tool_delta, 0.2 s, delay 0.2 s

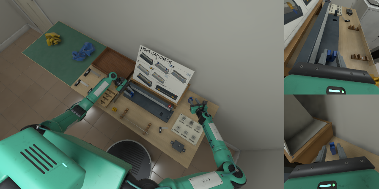R 331 1069 392, -11 53 84, 99 0 13, 36. L -161 1095 477, 67 58 -46, -56 0 -83, 29. Base. Camera 2022, -6 92 39, 100 6 0

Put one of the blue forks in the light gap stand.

R500500500 L496500502500500500471 B500500500
